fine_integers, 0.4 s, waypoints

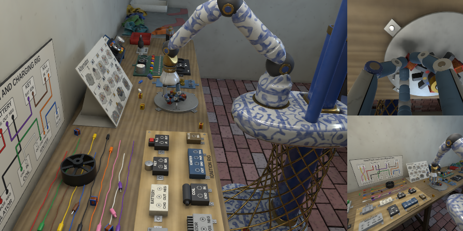R 507 -108 51, -1 -2 -100, -51 -86 2, 9, tips 0 -5 145, 15 8 147, -15 7 147. Base. Camera 533 1188 743, -4 -86 -52, -100 1 5
50728,-10836,5081,30103,-8274,-111,921,0,-458,14465,1527,757,14729,-1470,680,14709,0,0,0

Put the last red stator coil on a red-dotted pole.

50348,-11060,4919,29780,-7832,-263,0,0,-466,14514,321,582,14252,-204,504,14210,1,-6,1
